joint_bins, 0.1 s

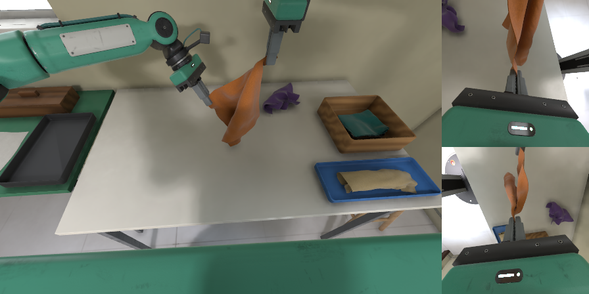R joints 133 32 -115 100 -54 86 -32, 541 -139 355, 0 0 -100, 100 1 0, 2. L joints 98 29 -97 90 128 -69 -55, 580 12 208, -25 -52 -82, -94 34 8, 2. Torso joints 568. Head -3 53. Camera 130 -4 571, 60 -3 -80, -5 -100 0

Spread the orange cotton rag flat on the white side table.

128 129 125 131 127 125 128 4 135 129 124 134 123 126 140 0 129 128 128
